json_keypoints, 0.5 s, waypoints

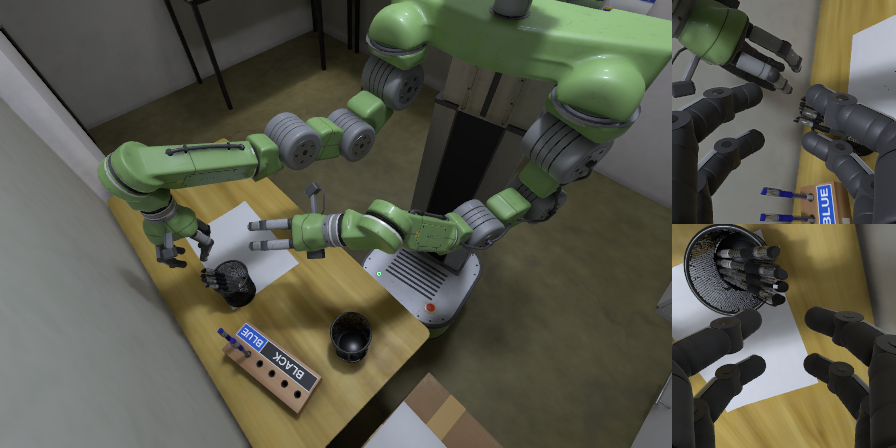R 667 -326 191, 3 -2 -100, 86 -51 4, 28, tips 19 -22 146, 18 22 147, -18 22 147, -18 -22 146. L 563 -183 267, 44 -83 -34, -65 -4 -76, 27, tips 19 21 146, 18 -22 147, -18 -22 147, -18 21 146. Base. Camera 732 172 805, -43 -39 -82, -63 78 -4
{"right": {"points": [662.6, -323.4, 310.9, 646.3, -313.6, 190.0, 687.2, -337.8, 191.9], "thumb": [18.6, -21.8, 146.3], "index": [18.4, 21.8, 147.0], "middle": [-18.4, 21.9, 146.9], "ring": [-18.4, -21.7, 146.5]}, "left": {"points": [509.3, -83.2, 307.7, 547.2, -183.8, 249.2, 577.9, -182.0, 285.3], "thumb": [18.6, 21.4, 146.4], "index": [18.4, -22.1, 146.7], "middle": [-18.4, -21.6, 146.7], "ring": [-18.4, 21.4, 146.3]}, "base": [0.0, 0.0, 0.000]}

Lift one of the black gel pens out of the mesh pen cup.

{"right": {"points": [654.3, -320.7, 259.0, 643.2, -315.2, 137.8, 680.9, -335.7, 141.0], "thumb": [18.6, -19.2, 146.3], "index": [18.4, 17.3, 146.0], "middle": [-18.4, 17.9, 145.9], "ring": [-18.4, -18.7, 146.5]}, "left": {"points": [509.3, -83.3, 307.6, 547.2, -183.9, 249.1, 577.9, -182.1, 285.2], "thumb": [18.6, 21.2, 146.8], "index": [18.4, -22.1, 146.6], "middle": [-18.4, -22.0, 146.8], "ring": [-18.4, 21.7, 146.4]}}
